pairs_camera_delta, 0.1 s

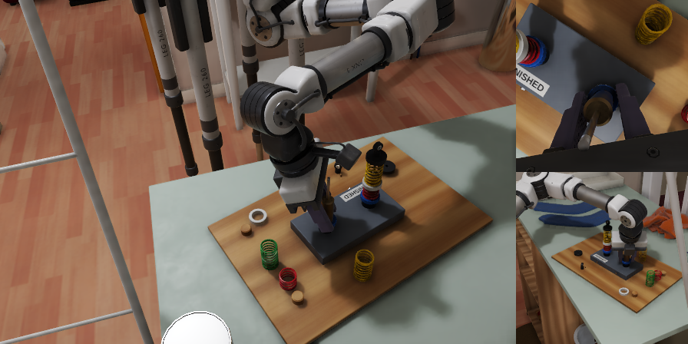R 113 71 712, 43 70 57, -23 70 -68, 31. Base. Camera 624, -8 -70 -71

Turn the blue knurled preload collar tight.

position x=-1 y=+0 z=+0 rotation rx=+0.5 ry=+1.1 rz=+1.7 grip=-9 | base forward=+0 left=+0 turn_left=+0.0
